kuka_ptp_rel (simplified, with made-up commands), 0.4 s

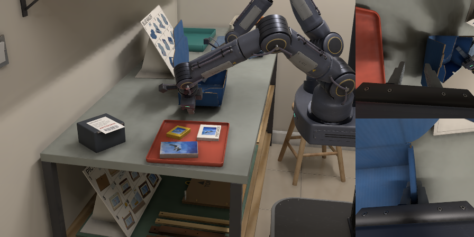R joints -31 41 -35 108 7 3 -5, 566 -177 861, 56 1 -83, 2 -100 0, 9. L joints 26 46 18 75 11 65 -16, 557 205 889, 2 -68 -73, 2 -73 68, 44. Torso joints 465. Base. Camera 284 1783 1540, 19 -90 -40, -98 -19 -2

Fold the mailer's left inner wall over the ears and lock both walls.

R: GRIP(8.1)
L: PTP_REL {A1 -0.25, A2 5.05, A3 3.87, A4 2.83, A5 5.50, A6 -5.94, A7 -2.57}
